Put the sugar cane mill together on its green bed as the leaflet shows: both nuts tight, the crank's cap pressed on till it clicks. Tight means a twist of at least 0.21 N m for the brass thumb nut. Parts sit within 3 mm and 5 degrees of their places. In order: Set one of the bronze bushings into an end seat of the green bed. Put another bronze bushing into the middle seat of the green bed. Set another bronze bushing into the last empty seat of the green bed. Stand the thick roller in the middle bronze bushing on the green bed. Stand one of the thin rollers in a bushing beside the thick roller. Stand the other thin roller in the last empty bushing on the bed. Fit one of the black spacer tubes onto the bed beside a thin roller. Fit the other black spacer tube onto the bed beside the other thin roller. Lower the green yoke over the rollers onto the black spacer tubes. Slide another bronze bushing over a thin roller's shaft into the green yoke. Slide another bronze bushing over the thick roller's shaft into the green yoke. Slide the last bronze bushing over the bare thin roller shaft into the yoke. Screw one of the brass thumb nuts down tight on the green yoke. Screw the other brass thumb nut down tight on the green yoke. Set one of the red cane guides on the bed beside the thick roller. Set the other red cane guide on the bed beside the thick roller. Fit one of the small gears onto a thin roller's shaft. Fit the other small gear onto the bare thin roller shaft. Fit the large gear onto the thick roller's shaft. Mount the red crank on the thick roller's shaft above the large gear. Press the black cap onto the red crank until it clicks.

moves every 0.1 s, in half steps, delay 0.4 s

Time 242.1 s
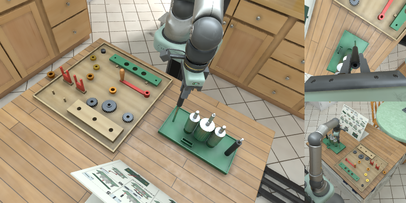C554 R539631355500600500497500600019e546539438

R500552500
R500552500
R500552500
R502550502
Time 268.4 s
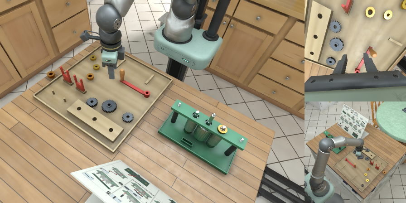C554 R474650390500600500504500600043e523539446

R434542536
R454540525
R474536515
R491522506
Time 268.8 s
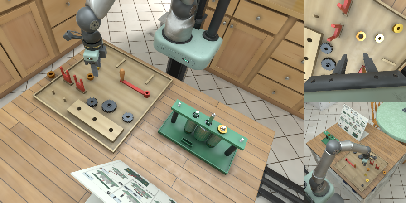C554 R456660400500600500504500600043e513543445

hold
hold
R502520500
R504538501
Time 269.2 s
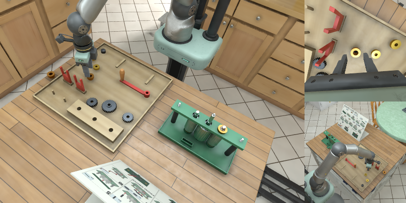C554 R448667405500600500504500600043e504549443

R504536501e481514494
R500524498e486510499
R500512500
R500504500
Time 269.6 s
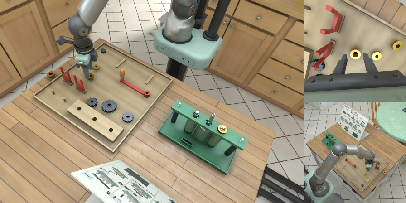C554 R448671405500600500504500600043e503550443

hold
hold
R500500498500500500460
R500500500500500500460
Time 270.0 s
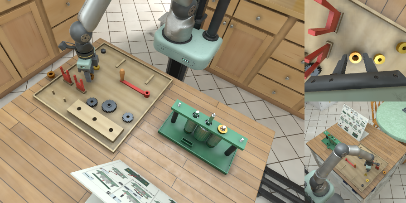C554 R448676405500600500504500600043e500552442

R500500500500500500460
hold
hold
hold
